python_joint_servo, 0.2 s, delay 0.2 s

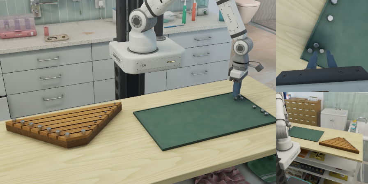R joints -34 44 107 0 29 0, 490 295 47, 0 0 -100, 57 -82 0, 26. Torso joints 590. Base. Camera 1626 -635 746, -83 32 -45, 36 93 1
arm.servo_j([-0.601, 0.764, 1.859, -0.001, 0.514, -0.001])
arm.gripper.move(0.026)
torso.move(0.590)
base.move(0.000, 0.000, 0.000)

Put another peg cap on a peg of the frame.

arm.servo_j([-0.602, 0.808, 1.853, -0.001, 0.474, 0.001])
